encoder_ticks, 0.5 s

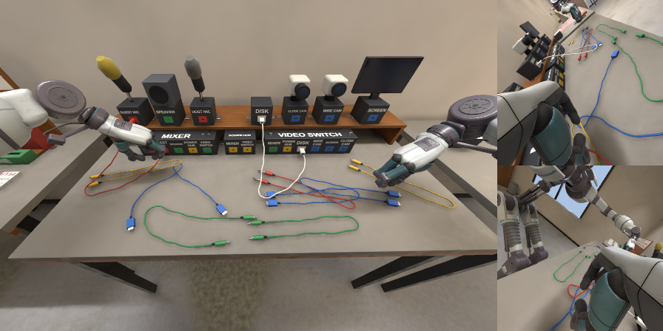R joints 128 80 -103 100 142 -83 -96, 558 -406 85, -7 25 -96, -30 92 26, 9, tips 24 37 133, 26 80 136, 9 54 93. L joints 125 74 -95 106 115 -57 -58, 680 350 80, 13 3 -99, -20 98 0, 9, tips 24 -37 133, 26 -79 135, 9 -54 93. Torso joints 327. Base. Head 0 45. Camera 247 0 480, 71 0 -71, 0 -100 0
3508,2962,881,3191,3663,1106,959,9,24,37,133,26,80,136,9,54,93,3470,2893,969,3253,3356,1396,1386,9,24,-37,133,26,-79,135,9,-54,93,327,0,0,2048,2048,2560

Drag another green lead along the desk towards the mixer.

3525,2823,868,3240,3537,973,825,9,24,37,133,26,80,135,9,54,93,3500,2822,979,3336,3349,1377,1490,10,24,-37,133,26,-81,135,9,-54,93,330,0,0,2048,2048,2560
